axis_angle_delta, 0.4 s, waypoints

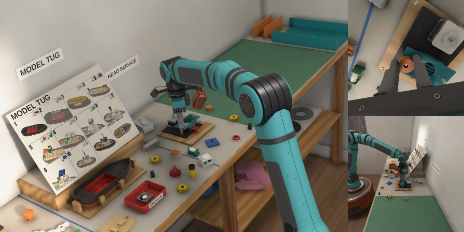R 833 15 65, 0 0 -100, 92 -38 0, 25. Camera -713 709 1051, 80 -35 -49, -46 -88 -12

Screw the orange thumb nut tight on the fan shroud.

position: 0.0 0.0 0.1; rotation: 0.00 0.00 -1.00 44.8; gripper: 2.0
